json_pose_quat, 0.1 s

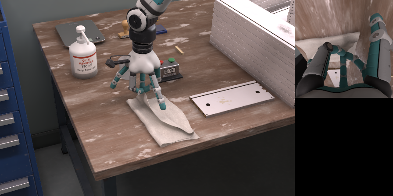R 627 -92 74, 0 0 -100, -24 -97 0, 0, tips 0 -7 134, 94 -31 143, 6 7 134, -5 4 134, -100 -33 140. Camera 213 875 797, 31 -75 -58, -92 -38 0
{"arm": {"position": [0.627, -0.092, 0.074], "rotation": [0.000, -0.993, 0.121, -0.001], "gripper": 0.000, "thumb": [0.000, -0.007, 0.134], "index": [0.094, -0.031, 0.143], "middle": [0.006, 0.007, 0.134], "ring": [-0.005, 0.004, 0.134], "little": [-0.100, -0.033, 0.140]}}

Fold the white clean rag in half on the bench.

{"arm": {"position": [0.619, -0.119, 0.080], "rotation": [0.000, -0.998, 0.063, 0.000], "thumb": [0.000, 0.000, 0.129], "index": [0.091, -0.030, 0.144], "middle": [0.001, 0.001, 0.129], "ring": [0.000, 0.000, 0.130], "little": [-0.100, -0.032, 0.140]}}
